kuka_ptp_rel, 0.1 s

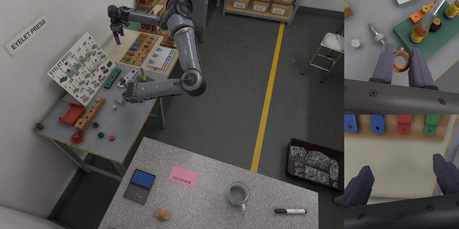R joints 18 -7 -7 92 -13 -111 21, 517 -138 936, 0 0 -100, 0 100 0, 94. L joints -53 62 32 112 -52 15 -151, 319 398 949, 37 -60 -71, -85 -52 0, 26. Torso joints 512. Base. Camera -63 1172 1919, 9 -55 -83, -99 -12 -4

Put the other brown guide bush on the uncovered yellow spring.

L: PTP_REL {A1 0.77, A2 -1.63, A3 1.37, A4 3.65, A5 -3.22, A6 -1.15, A7 0.53}
L: GRIP(18.3)
